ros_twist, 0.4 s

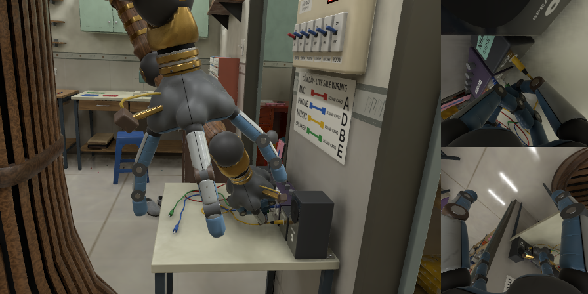R 398 -459 1048, 25 0 -97, 1 100 0, 195, tips 0 -110 179, 109 0 179, 0 109 179, -109 0 179. L 588 -87 816, 47 39 -79, 2 -90 -44, 2, tips 0 -3 164, -26 0 110, 0 -25 167, 15 0 140. Base. Camera 356 -945 1248, 11 96 -26, 99 -10 4

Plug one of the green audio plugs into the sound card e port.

right_twist: {linear: {x: 0.000, y: 0.000, z: 0.000}, angular: {x: 0.00, y: 0.00, z: 0.00}}
right_gripper: {position: 0.195}
right_thumb: {thumb_x: 0.000, thumb_y: 0.000, thumb_z: 0.000}
right_index: {index_x: 0.000, index_y: 0.000, index_z: 0.000}
right_middle: {middle_x: 0.000, middle_y: 0.000, middle_z: 0.000}
right_ring: {ring_x: 0.000, ring_y: 0.000, ring_z: 0.000}
left_twist: {linear: {x: 0.028, y: 0.001, z: 0.001}, angular: {x: 0.00, y: -0.07, z: -0.06}}
left_gripper: {position: 0.000}
left_thumb: {thumb_x: 0.000, thumb_y: 0.000, thumb_z: 0.000}
left_index: {index_x: 0.000, index_y: 0.000, index_z: 0.000}
left_middle: {middle_x: 0.000, middle_y: 0.000, middle_z: 0.000}
left_ring: {ring_x: 0.000, ring_y: 0.000, ring_z: 0.000}
cmd_vel: {linear: {x: 0.000, y: 0.000}, angular: {z: 0.000}}
